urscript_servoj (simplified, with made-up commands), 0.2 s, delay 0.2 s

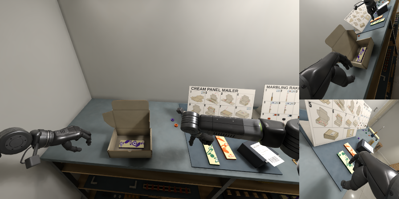R joints 82 42 -99 108 56 -107 139, 443 -251 124, 1 0 -100, 32 -95 0, 41, tips 16 8 124, 15 85 125, 6 43 74, -10 41 66, -21 39 60. L joints 20 90 -33 121 -80 31 156, 383 300 181, 15 -15 -98, -70 69 -21, 25, tips 15 -27 124, 24 -67 125, 6 -66 125, -10 -40 66, -22 -39 60. Torso joints 380. Base. Head 0 35. Camera 80 2 649, 82 0 -57, 0 -100 0
right: servoj([1.4356, 0.7262, -1.7253, 1.8910, 0.9714, -1.8614, 2.4230])
right: rq_move(145)
right: set_thumb([0.016, 0.008, 0.124])
right: set_index([0.015, 0.085, 0.125])
right: set_middle([0.006, 0.043, 0.074])
right: set_ring([-0.010, 0.041, 0.066])
right: set_little([-0.021, 0.039, 0.060])
left: servoj([0.3453, 1.5630, -0.5829, 2.1176, -1.3934, 0.5489, 2.7314])
left: rq_move(188)
left: set_thumb([0.015, -0.027, 0.124])
left: set_index([0.024, -0.067, 0.125])
left: set_middle([0.006, -0.066, 0.125])
left: set_ring([-0.010, -0.040, 0.066])
left: set_little([-0.022, -0.039, 0.060])
set_torso([0.380])
set_base([0.000, 0.000, 0.0000])
set_head([0.0005, 0.6092])

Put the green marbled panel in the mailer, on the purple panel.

right: servoj([1.3982, 0.8442, -1.6681, 1.7618, 1.0303, -1.8951, 2.4957])
right: set_thumb([0.015, 0.008, 0.124])
left: servoj([0.3451, 1.5624, -0.5830, 2.1177, -1.3951, 0.5490, 2.7324])
left: set_middle([0.006, -0.067, 0.126])
left: set_ring([-0.010, -0.041, 0.066])
left: set_little([-0.021, -0.039, 0.059])
set_base([0.000, 0.000, 0.0001])
